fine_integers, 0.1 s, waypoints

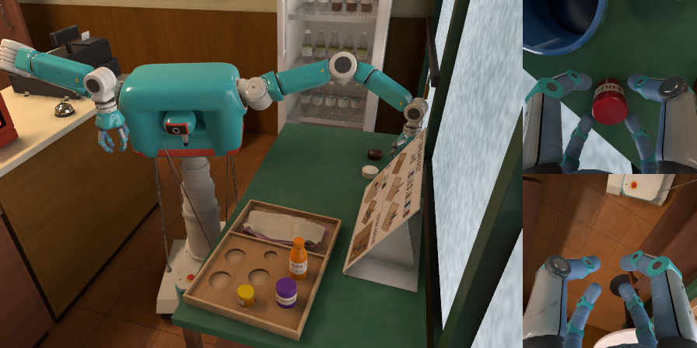R 329 -164 221, 0 -1 -100, 54 84 -1, 32, tips 0 -22 123, 23 0 123, 0 23 123, -23 0 123. L 164 820 35, -1 0 -100, -13 -99 0, 54, tips 0 34 123, 34 0 123, 0 -34 123, -34 0 123. Base. Camera 1438 331 841, -83 -3 -55, -2 100 -3
32927,-16433,22100,8852,30109,-113,3227,0,-2246,12284,2298,0,12298,0,2322,12325,-2287,0,12277,16362,82048,3486,31318,-2042,-116,5433,0,3375,12319,3373,0,12302,0,-3398,12338,-3367,0,12343,0,0,0

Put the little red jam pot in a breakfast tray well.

33021,-16354,22017,8845,30095,-120,3238,0,-2244,12289,2345,0,12357,0,2312,12329,-2345,0,12287,16337,82040,3527,31443,-2036,-147,4377,0,2834,12320,2923,0,12302,0,-2807,12338,-2817,0,12343,1,0,1
